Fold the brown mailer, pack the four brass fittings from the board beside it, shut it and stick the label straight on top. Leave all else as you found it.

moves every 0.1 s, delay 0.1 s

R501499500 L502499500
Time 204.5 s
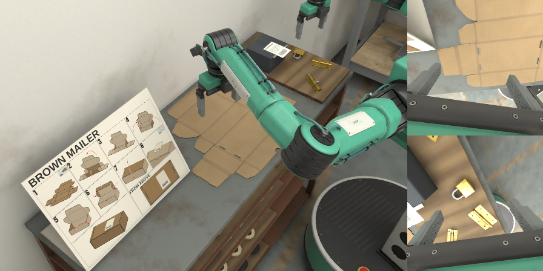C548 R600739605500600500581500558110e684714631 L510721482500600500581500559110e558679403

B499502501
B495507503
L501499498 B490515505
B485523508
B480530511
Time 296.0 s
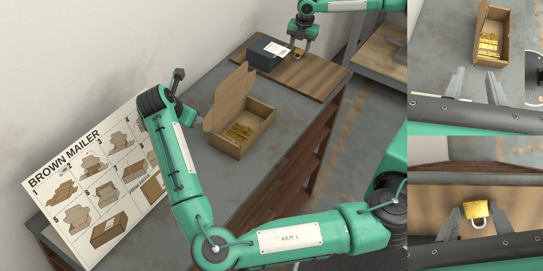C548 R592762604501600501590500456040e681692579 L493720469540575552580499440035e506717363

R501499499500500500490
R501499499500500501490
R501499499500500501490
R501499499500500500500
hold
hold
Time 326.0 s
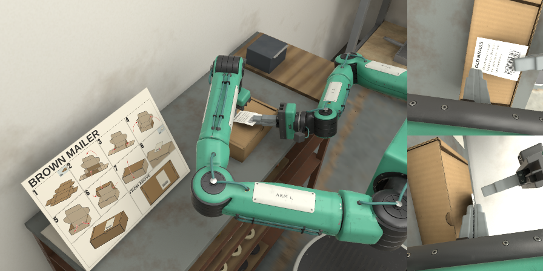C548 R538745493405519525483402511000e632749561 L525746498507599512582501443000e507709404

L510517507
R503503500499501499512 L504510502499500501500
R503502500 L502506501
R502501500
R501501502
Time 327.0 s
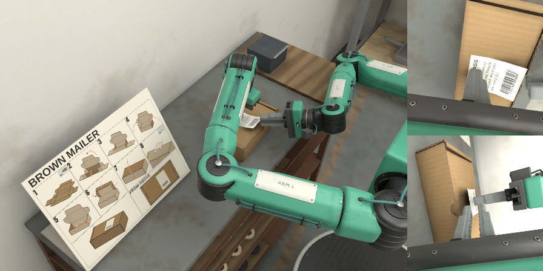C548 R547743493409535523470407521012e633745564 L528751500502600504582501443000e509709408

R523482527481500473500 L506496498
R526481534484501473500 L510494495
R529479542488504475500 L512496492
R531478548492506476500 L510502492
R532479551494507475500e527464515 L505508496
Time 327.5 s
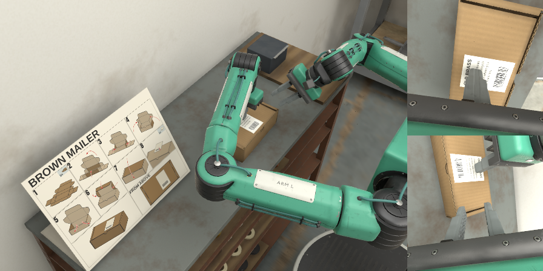C548 R560733512437577511434440545030e645730573 L532750498503600505582501443000e508709407

R525484540495505480500e526463513 L501508499
R512492520 L501505499
R503498505 L502501498
L505495496
L508493493
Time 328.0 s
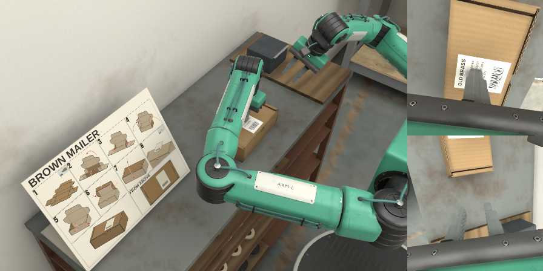C548 R568728525456589509425458551030e652721577 L532751498502600505582501443000e508709406

R501499499500501500500 L511496491
L510502492
L505508496
L501508499
hold
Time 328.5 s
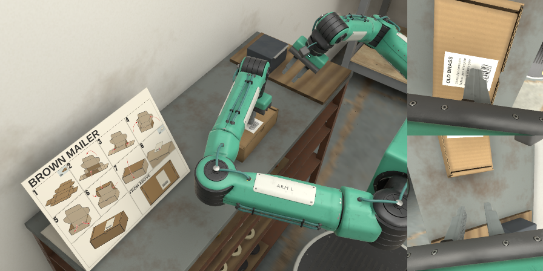C548 R568728525456589509426458552030e652720577 L536751495503600505582501443000e508710405

L501500499
L504494497e500494499
L508492494
L510495492
L509502492
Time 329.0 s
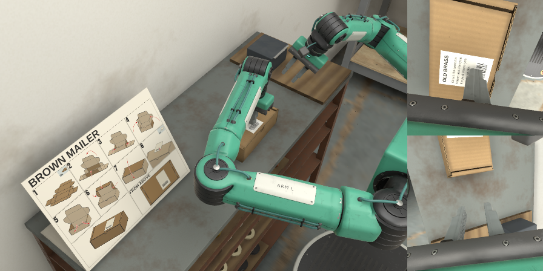C548 R568728525456589509426458552030e652721577 L538750494503600505582500443000e508708404

L505508496
L502508499
L501504500
L500494498501500499530
L497477494503500497500
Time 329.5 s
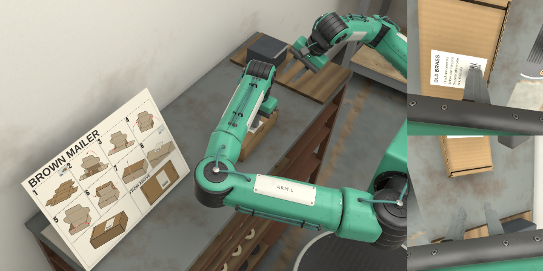C548 R568728525456589509426458552030e652720577 L540752492503600505582501443000e507709404

L491466485506500496500
L483467471508500495500
L477472462509500493500
L475474459509500493500e497502443
L475475460508500494500e500501443
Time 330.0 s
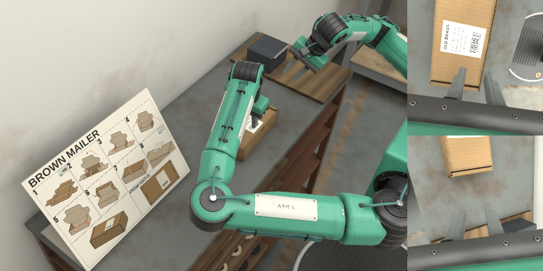C548 R568728525456589509426458552030e652720577 L532736479512598518582501443030e505708386

L476474460508500494500
L482480469507500495500
L492491485503500497500
hold
hold
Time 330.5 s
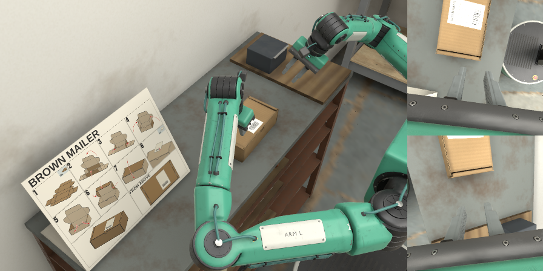C548 R568728525456589509426458552030e652721577 L524727464520594529582500443030e507709362

L501499500
hold
hold
hold
hold
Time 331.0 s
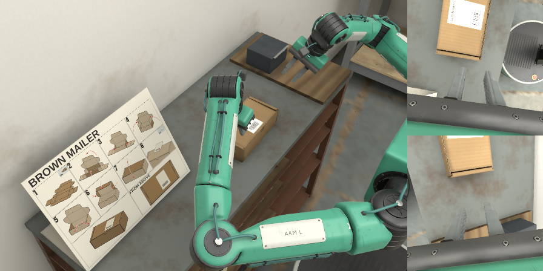C548 R568728525456589509426458552030e652721577 L524727464520594528582500443030e507709362

hold
hold
hold
hold
hold
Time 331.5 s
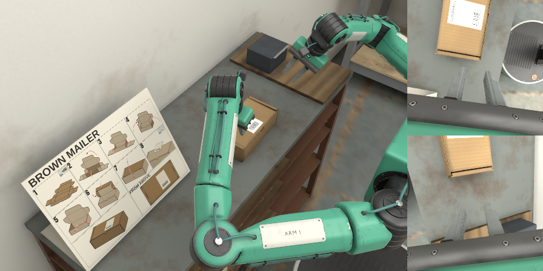C548 R568728525456589509426458552030e652721577 L524727464519594528582500443030e507709362

done
